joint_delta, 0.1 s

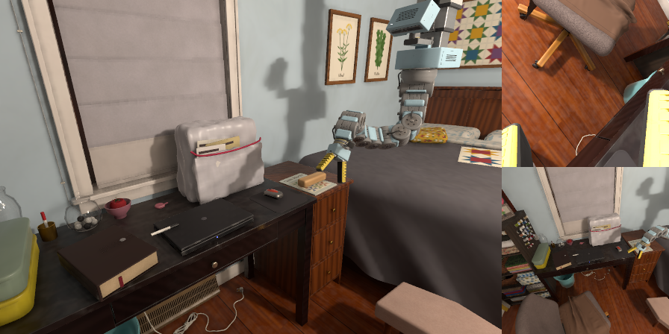R joints -23 12 37 23 67 -29 -52, 794 -2 199, 61 13 -78, 78 -31 55, 92. Torso joints 419. Base. Camera 1652 592 596, -58 -75 -32, -78 62 -3

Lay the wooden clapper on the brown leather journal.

R615483499529555513602500 T496 B500500500
